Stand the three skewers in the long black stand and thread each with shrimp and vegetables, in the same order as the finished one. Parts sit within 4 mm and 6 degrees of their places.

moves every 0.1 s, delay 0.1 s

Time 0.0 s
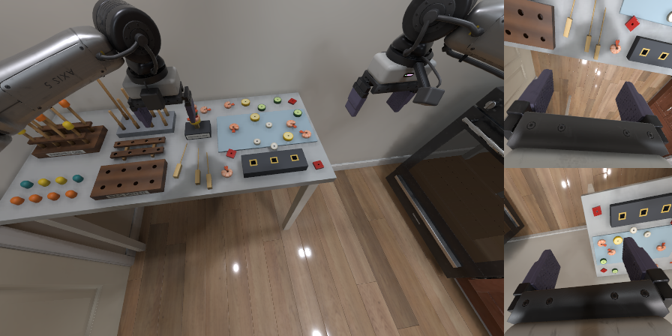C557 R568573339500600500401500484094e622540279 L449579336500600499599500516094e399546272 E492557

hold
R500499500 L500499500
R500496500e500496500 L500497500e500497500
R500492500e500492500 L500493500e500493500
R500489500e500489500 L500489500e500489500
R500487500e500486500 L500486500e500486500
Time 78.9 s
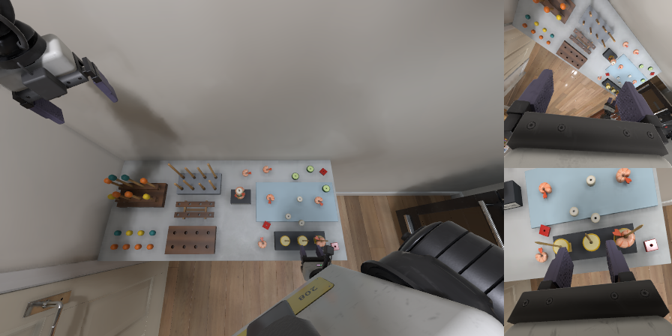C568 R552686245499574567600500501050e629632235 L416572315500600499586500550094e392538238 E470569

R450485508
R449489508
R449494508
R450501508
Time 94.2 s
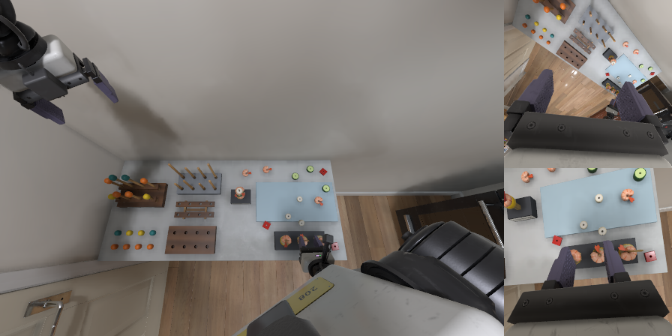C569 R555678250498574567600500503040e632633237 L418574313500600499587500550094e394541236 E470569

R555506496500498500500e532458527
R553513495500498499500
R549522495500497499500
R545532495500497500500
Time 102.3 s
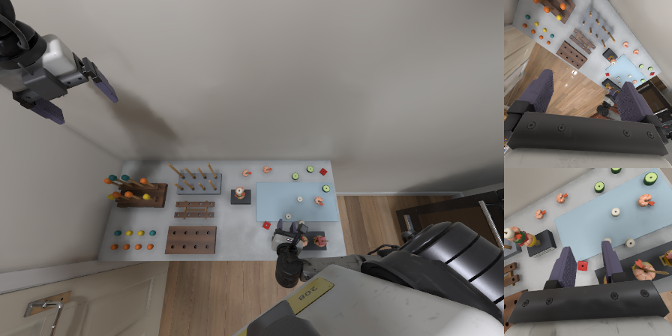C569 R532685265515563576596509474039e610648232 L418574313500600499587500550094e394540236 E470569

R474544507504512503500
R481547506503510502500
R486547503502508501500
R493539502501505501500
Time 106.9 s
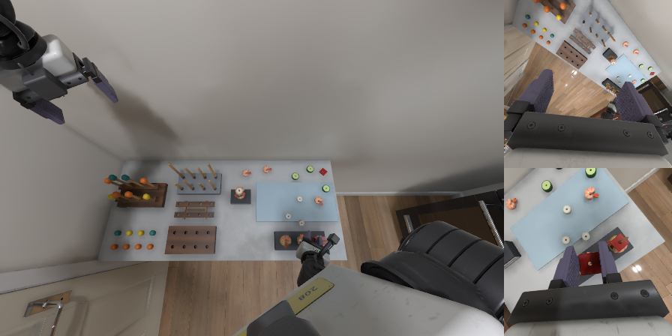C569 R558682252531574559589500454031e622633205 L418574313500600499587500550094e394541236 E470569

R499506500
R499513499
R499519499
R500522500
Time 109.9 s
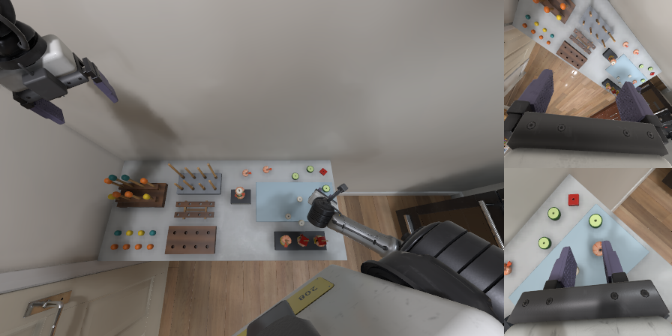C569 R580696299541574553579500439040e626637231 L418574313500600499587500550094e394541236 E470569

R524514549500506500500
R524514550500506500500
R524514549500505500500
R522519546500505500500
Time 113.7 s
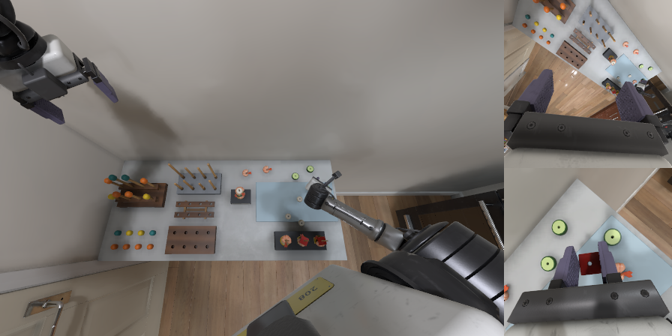C569 R580705310541574553579500439031e621642240 L418574313500600499587500550094e394541236 E470569

R468481456500494500500
R469481457500493500500
R469481457500493500500
R468481456500494500500
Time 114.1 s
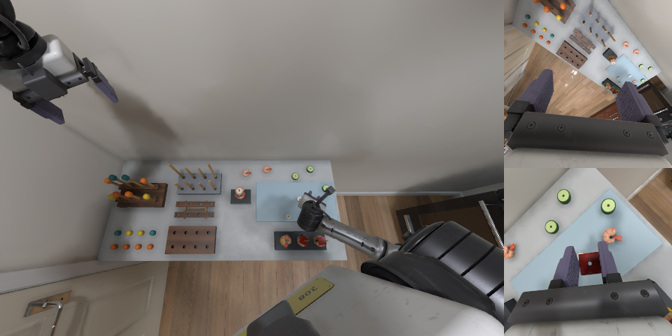C569 R567697292536574557585500447031e621641230 L418574313500600499587500550094e394541236 E470569

R468480456500494500500e488503473
R469480457500494500500
R469481457500494500500
R469481457500493500500
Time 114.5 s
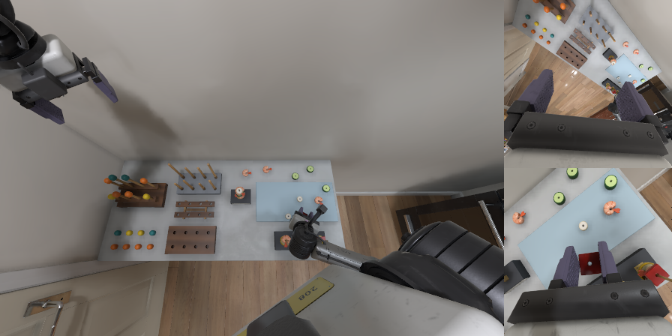C568 R552686275530574560589500455031e615640222 L416572315500600499586500550094e392539238 E470569

R469481457500493500500
R472483460500494500500
R478493470500496500500
R486503481500497500500
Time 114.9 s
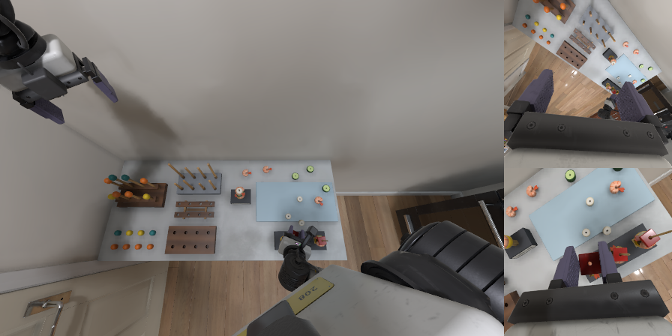C568 R539679258524574562593500463031e608641212 L416572315500600499586500550094e392538238 E470569

R494505492
hold
hold
R500500500
hold
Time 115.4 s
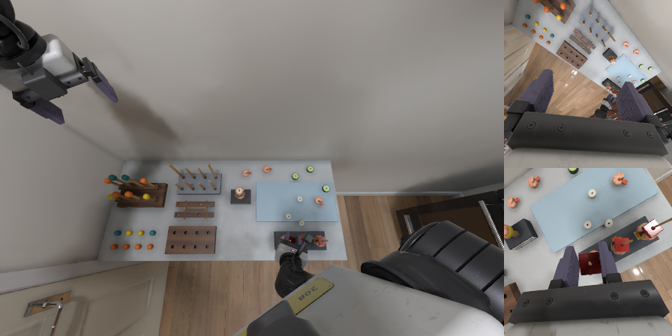C568 R537680255523574563594500465031e606641209 L416572315500600499586500550094e392538238 E470569

R500504500
R500510500
R500516500
R500520500
R500525500
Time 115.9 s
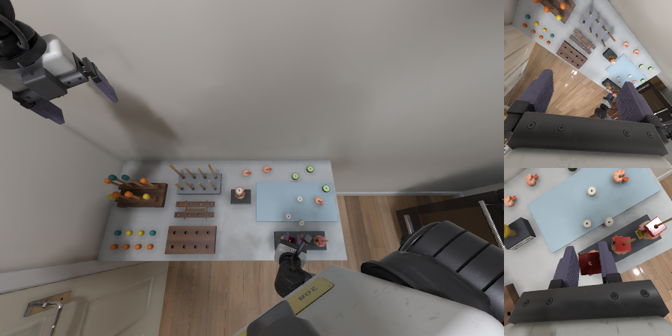C568 R537684254523574563594500465031e606641210 L416572315500600499586500550094e392538238 E470569

R500532500
R500534500
R500529500
R500519500500500500509
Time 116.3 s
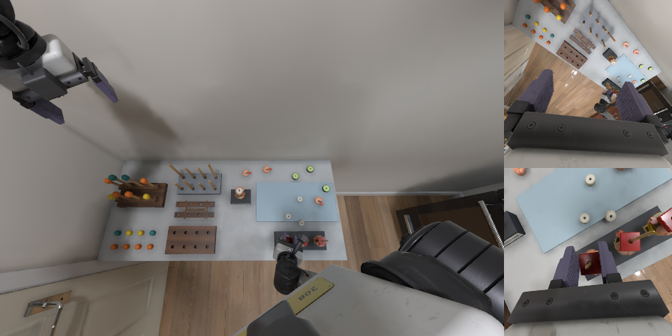C568 R537697255524574563594500465031e604643212 L416572315500600499586500550094e392538238 E470569

hold
hold
hold
R500500500
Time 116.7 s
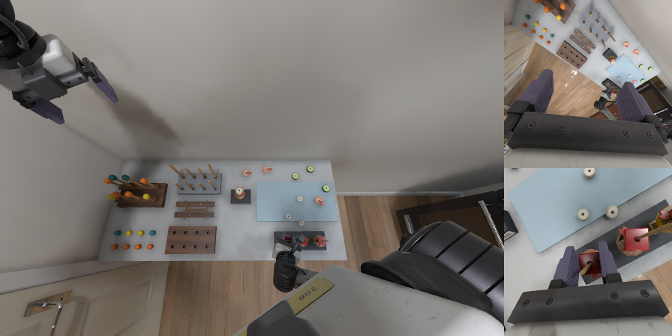C568 R537701255524574563594500465032e603644212 L416572315500600499586500550094e392538238 E470569

hold
hold
hold
R500489499
R499476498
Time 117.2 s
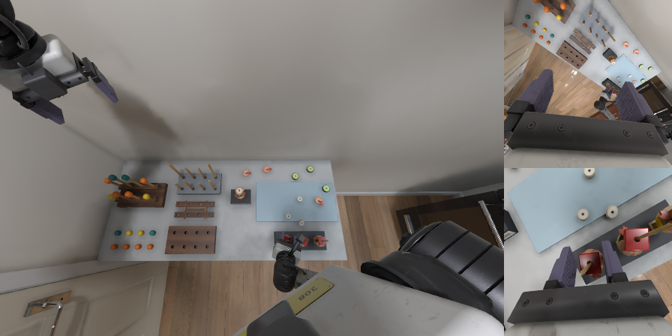C568 R537701255524574563594500465040e603644212 L416572315500600499586500550094e392538238 E470569

R499462498
R501454500500500500506
R512461511500498500500
R523476524500496500500
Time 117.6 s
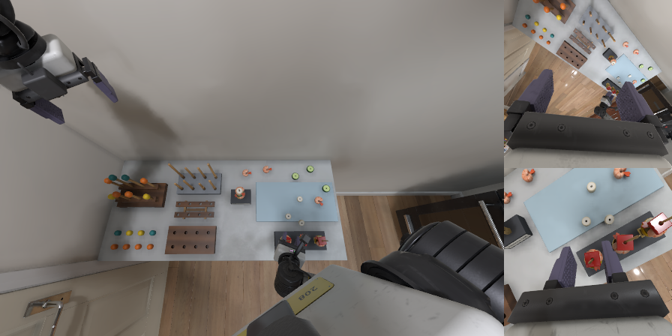C568 R537685254523575562594500465040e606641210 L416572315500600499586500550094e392538238 E470569

R532494534501494499500
R534508537501494500500
R535514539500494500500
R535515539500494500500
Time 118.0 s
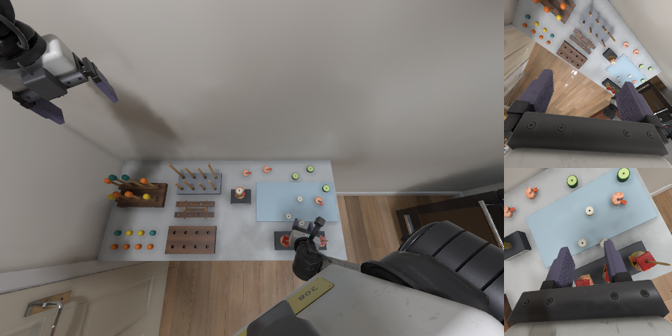C568 R550684269518574565596500473046e619637220 L416572315500600499586500550094e392538238 E470569

R535515539500493500500
R536515539500493500500
R536515539500494500500
R535515538500494500500
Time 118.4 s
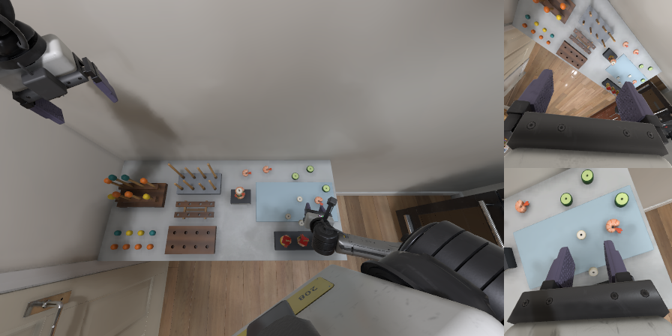C568 R565690285511574566599500483046e633628235 L416572315500600499586500550094e392538238 E470569

R535515538500493500500
R536515538500494500500
R536515538500494500500
R535516538500494500500
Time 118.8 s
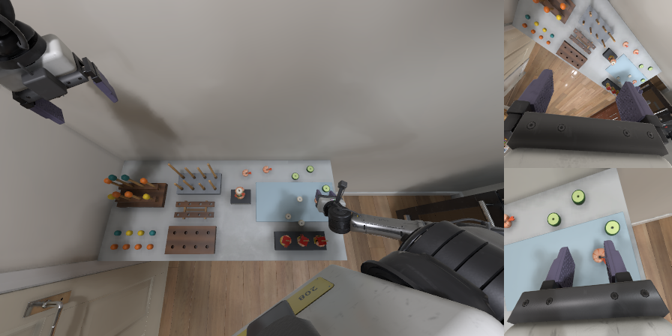C568 R580697302505574567600500492046e642617249 L416572315500600499586500550094e392539238 E470569

R532520535500494500500
R527526529500495500500
R517527518
R507524507500499500500
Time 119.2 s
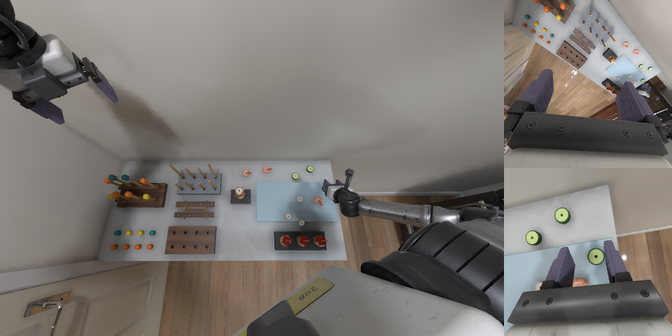C568 R593706316500574567600500500046e643612258 L416572315500600499586500550094e392539238 E470569

R501514501
R500505500
R500500500
hold
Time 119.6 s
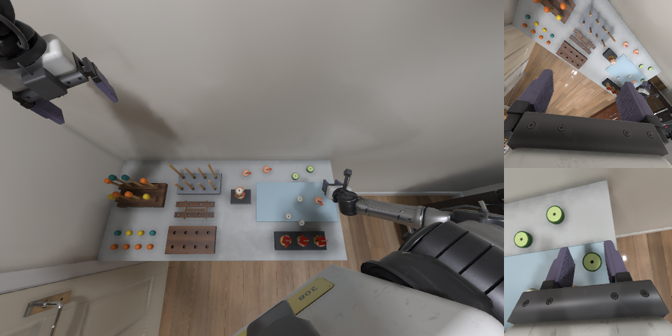C568 R594711317499574567600500500046e641616257 L416572315500600499586500550094e392538238 E470569

hold
hold
R500508500
R500516500
R499520499
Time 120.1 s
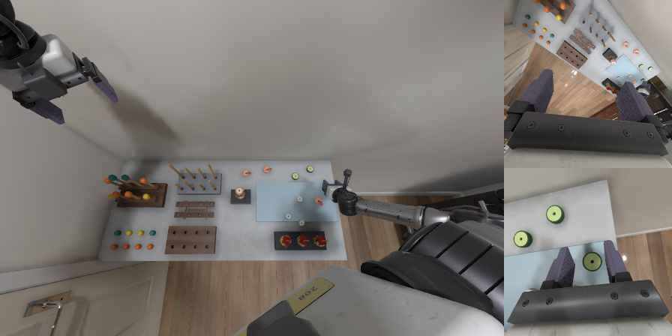C568 R594711317500574567600500500046e640617257 L416572315500600499586500550094e392538238 E470569

R500519500500499500497
R500517500
R500514500
hold
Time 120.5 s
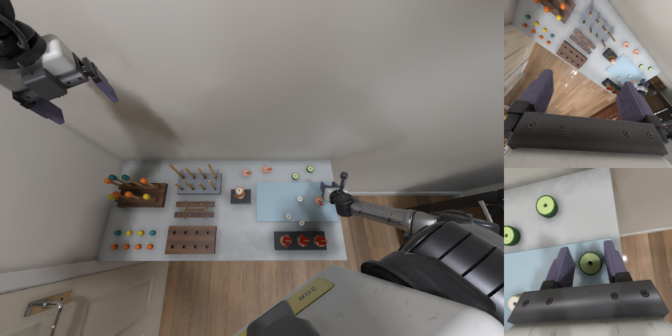C568 R594720317499574567600500501046e636623255 L416572315500600499586500550094e392538238 E470569

R500502499500500500497
R501500500
R500501500499501500497
hold
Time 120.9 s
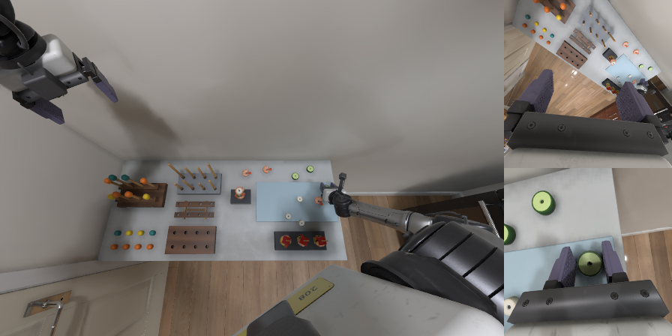C568 R594722317499574567600500501040e635625254 L416572315500600499586500550094e392538238 E470569

R500500500500500500497
hold
hold
hold
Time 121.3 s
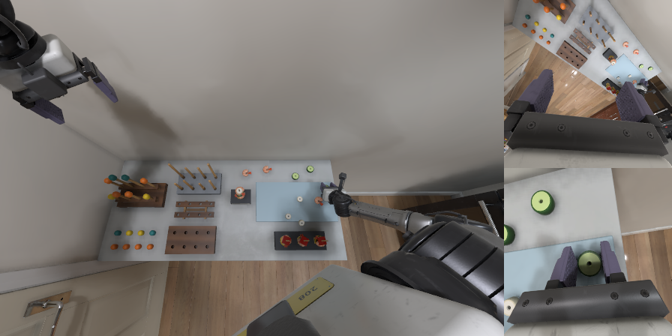C568 R594723317499574567600500501037e635625255 L416572315500600499586500550094e392538238 E470569

R500489500
R500477500
R500463498
R497456493
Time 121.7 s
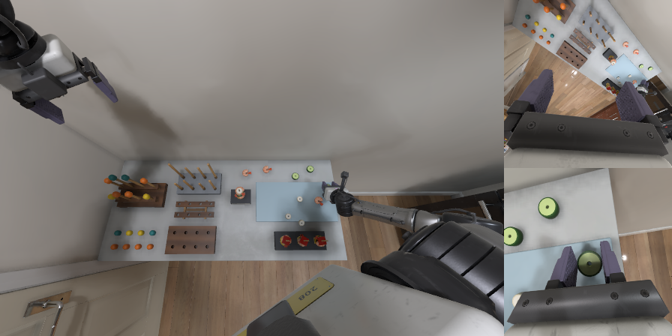C568 R594716317499574567600500501036e638621256 L416572315500600499586500550094e392538238 E470569

R494456482
R490462470
R486471459
R484478455
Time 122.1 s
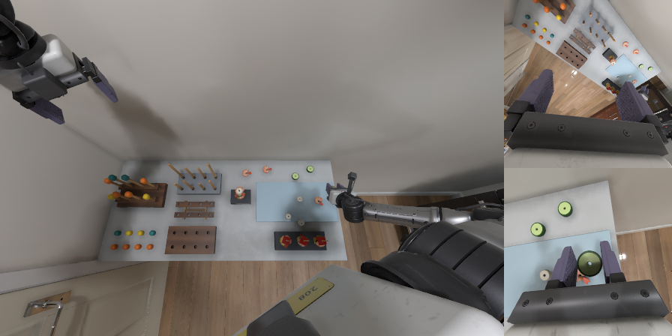C568 R591699307499575567600500501036e646608258 L416572315500600499586500550094e392539238 E470569

R483481453
R483481453
R484481453
R484481452
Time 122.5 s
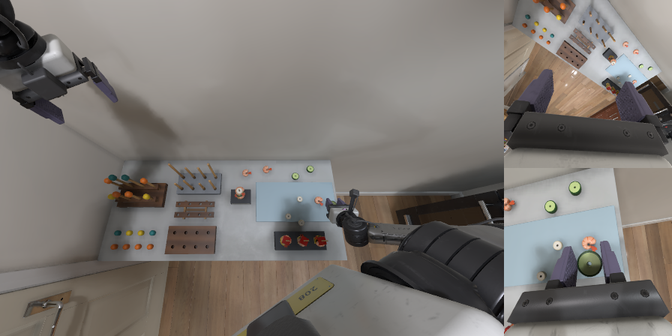C568 R584690287499574567600500501036e649606249 L416572315500600499586500550094e392538238 E470569

R484481453
R483481453
R483481454e496503473
R485484457e496505488
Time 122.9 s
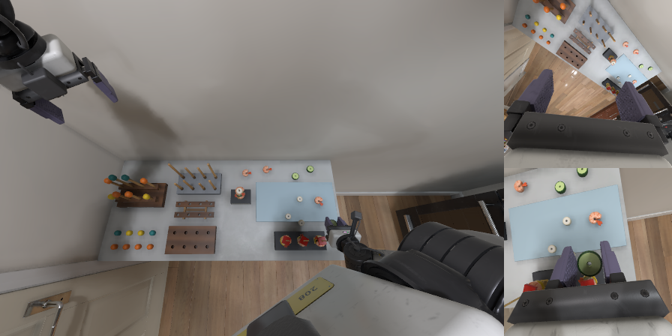C568 R578683270499574567600500501036e648606236 L416572315500600499586500550094e392539238 E470569

R489493469e495508499
R493503481e495509499
R497506491
hold
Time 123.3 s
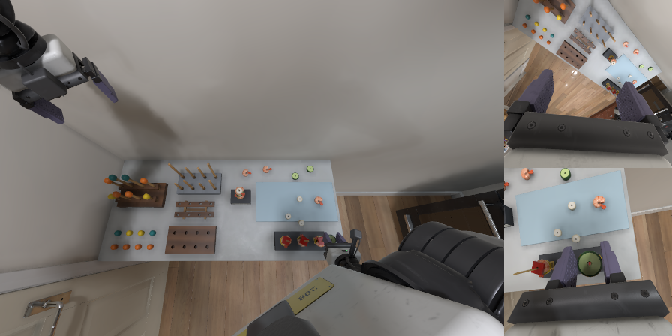C569 R575682253500574567600500500036e648611230 L418574313500600499587500550094e394540236 E470569

hold
hold
R500506500
R500512500
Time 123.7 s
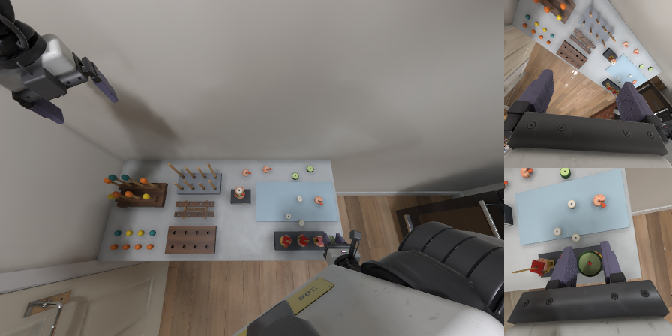C568 R573680255499574567600500501036e646609232 L416572315500600499586500550094e392538238 E470569

R500517499
R500519499
R500526500
R500531500
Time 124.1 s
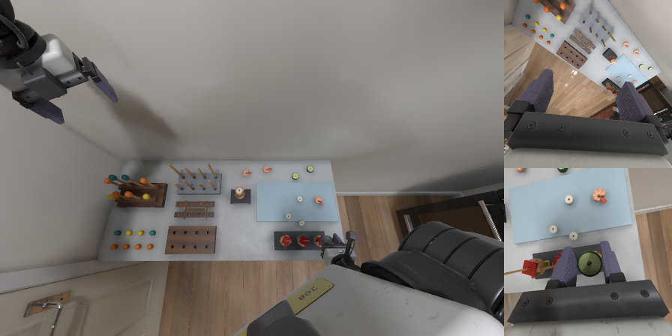C568 R573688255499574567600500501036e644612231 L416572315500600499586500550094e392538238 E470569

R499529500
R500522500500500500509
R500512500
hold
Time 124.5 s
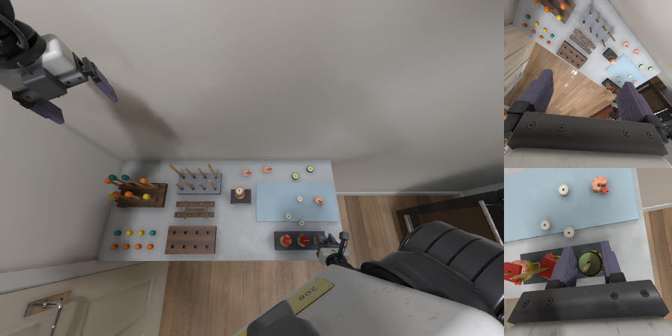C568 R573699255499574567600500501036e641618229 L416572315500600499586500550094e392538238 E470569

hold
hold
hold
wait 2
R500488499
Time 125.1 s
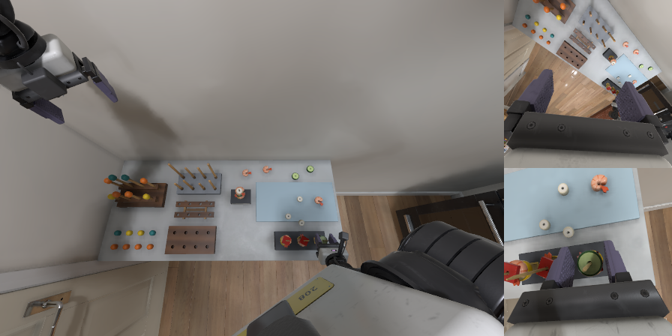C568 R573699255499574567600500501045e640618229 L416572315500600499586500550094e392538238 E470569

R500475499
R500463504
R497460513
R493474530
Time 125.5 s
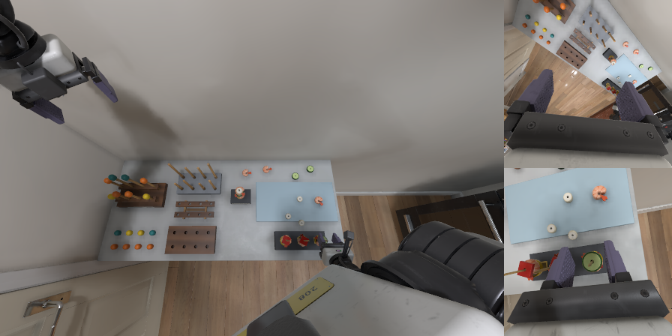C568 R573687256499574567600500501045e643614230 L416572315500600499586500550094e392538238 E470569

R490495545
R489510553
R489515553
R490516553
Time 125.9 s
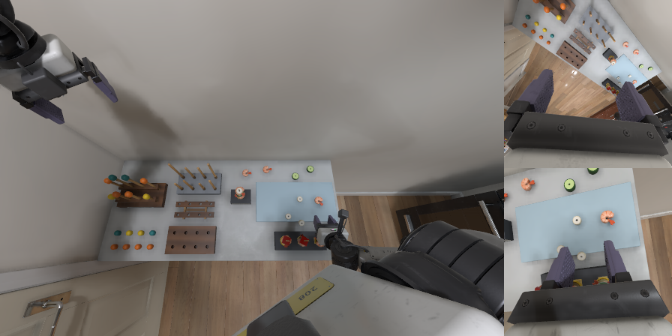C568 R569686274499574567600500501045e643615240 L416572315500600499586500550094e392538238 E470569

R489516553
R489516553
R489516552
R490515552
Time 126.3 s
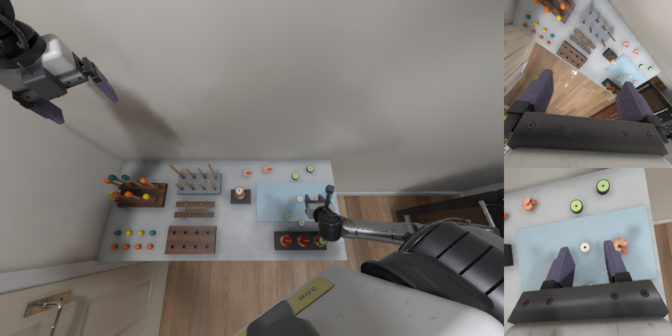C568 R564692294499574567600500501045e637623251 L416572315500600499586500550094e392538238 E470569

R490515552
R489516551
R489517551
R490521547
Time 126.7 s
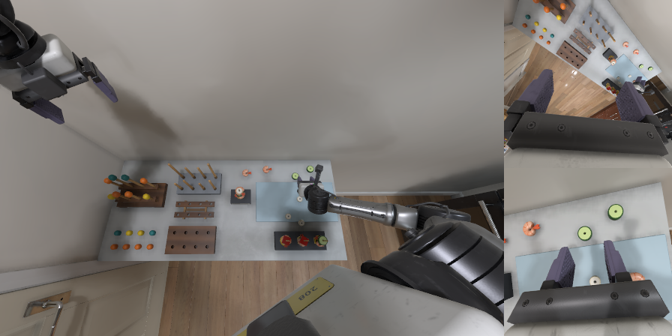C568 R560699317500574567600500501045e630629262 L416572315500600499586500550094e392538238 E470569

R492526540
R495528525
R498524511
R500515501
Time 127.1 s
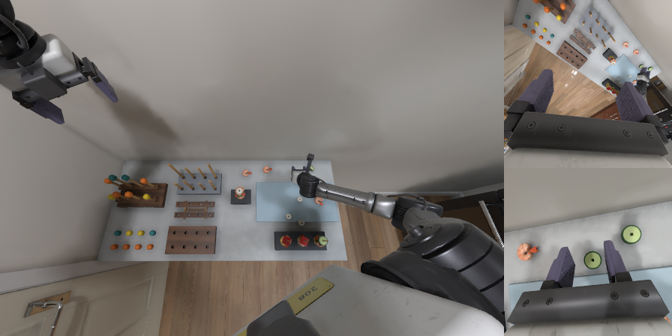C568 R556711334499574567600500501045e620635269 L416572315500600499586500550094e392538238 E470569

hold
hold
hold
R500508500
R500516500
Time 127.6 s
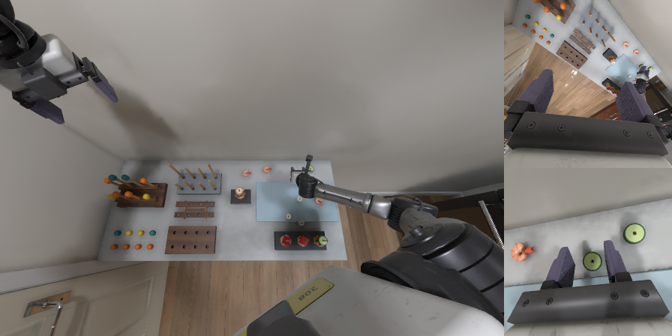C568 R556713334499574567600500501045e618637269 L416572315500600499586500550094e392538238 E470569

R499520500
R500519500500500500497
R500517500
R500514499
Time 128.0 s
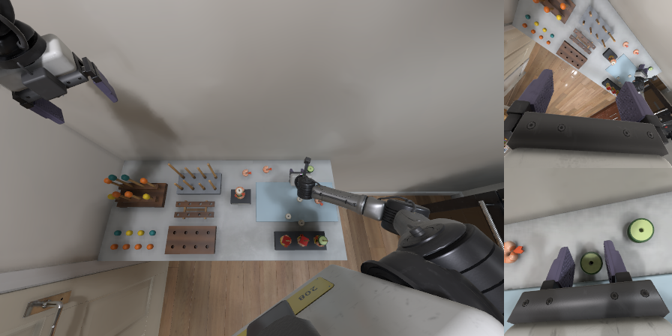C568 R556720334499574567600500501045e614640268 L416572315500600499586500550094e392538238 E470569

hold
R500502500500500500497
hold
R500500500500500500497
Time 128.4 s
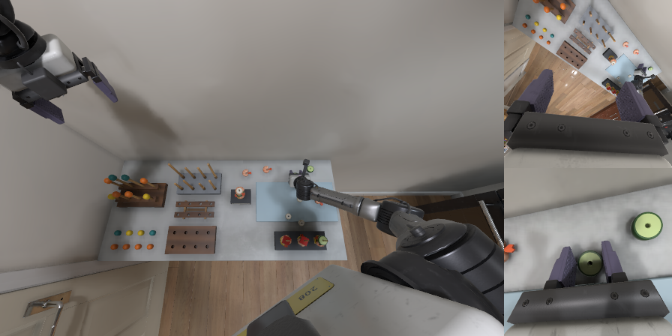C568 R556724334499574567600500501039e611641267 L416572315500600499586500550094e392538238 E470569

R500500500
R500500500500500500497
hold
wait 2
R500490499
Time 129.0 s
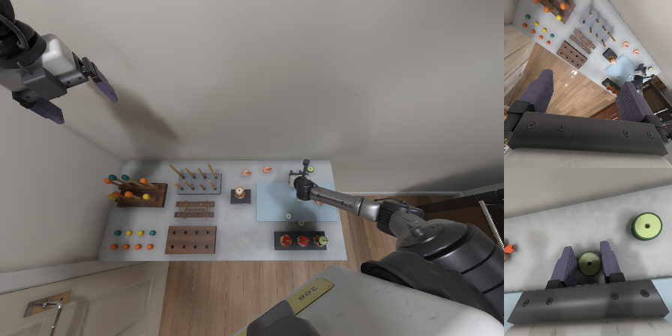C568 R556724334499574567600500501036e611641267 L416572315500600499586500550094e392538238 E470569

R500478496
R501469486
R500465474
R499466463
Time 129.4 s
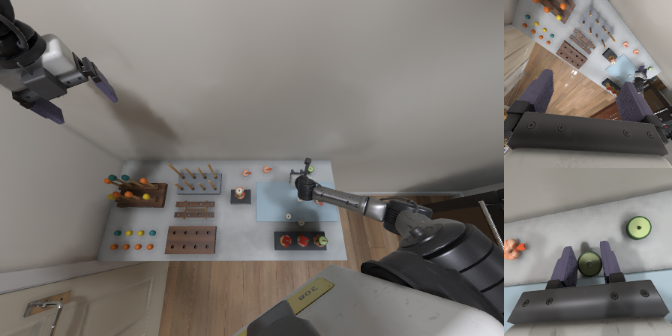C568 R556716331499574567600500501036e617638267 L416572315500600499586500550094e392538238 E470569

R498469459
R498472456
R498471456
R499471455
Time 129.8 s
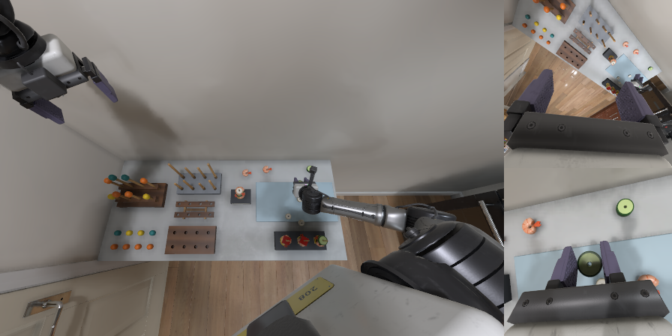C568 R556703315499574567600500501036e626633261 L416572315500600499586500550094e392538238 E470569

R499471456e512492476
R499471455
R498472455
R498473455
